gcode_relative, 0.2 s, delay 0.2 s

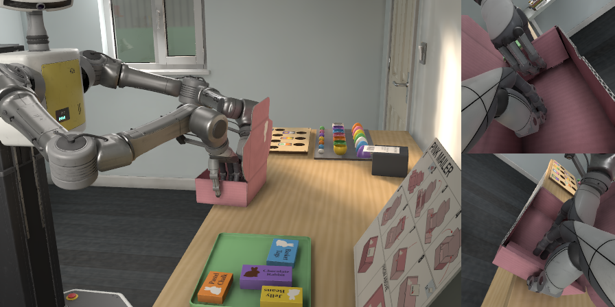R 643 -118 880, -1 -7 -100, 19 98 -7, 40, tips 15 27 133, 25 82 135, 6 84 135, -11 83 131. L 687 6 855, 1 0 -100, -9 100 0, 0, tips 18 -46 130, 24 -53 132, 6 -53 131, -11 -62 131. Base. Camera 924 -1342 1347, -19 94 -28, 98 19 -3

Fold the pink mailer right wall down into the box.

T1 G91 G1 X0.0 Y0.0 Z0.0 A0.0 B0.0 C0.0 S22.9
T1 M100 (thumb) -0.4 3.4 -0.3
T1 M100 (index) 0.2 -2.3 0.5
T1 M100 (middle) 0.0 -1.5 0.2
T2 M100 (thumb) 0.8 -9.4 -2.3
T2 M100 (index) -0.6 4.2 -2.3
T2 M100 (middle) 0.2 3.1 -0.8
